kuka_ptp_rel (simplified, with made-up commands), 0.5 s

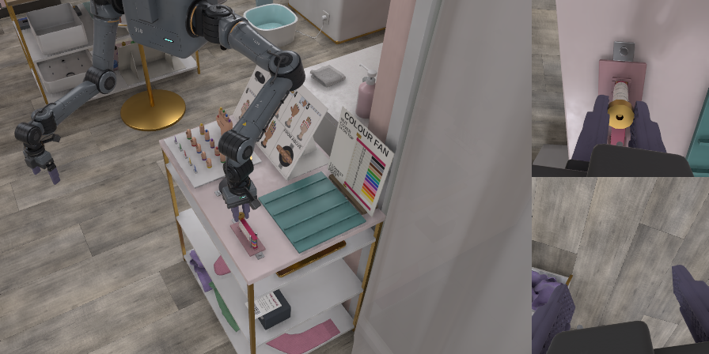R joints 16 1 3 76 -9 -93 5, 526 -261 696, 0 0 -100, 0 -100 0, 94. L joints 94 75 -113 84 -71 3 -27, 429 560 854, 0 0 -100, -80 60 0, 23. Torso joints 474. Base. Camera 1297 1164 2097, -60 -36 -71, -51 86 0

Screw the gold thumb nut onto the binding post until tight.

R: PTP_REL {A1 -0.02, A2 0.02, A3 -0.07, A4 -0.31, A5 0.03, A6 0.32, A7 0.04}
L: PTP_REL {A1 2.85, A2 -0.47, A3 -4.29, A4 -0.08, A5 1.31, A6 1.21, A7 -59.84}
L: GRIP(0.2)
SET_torso({t1 1.9})
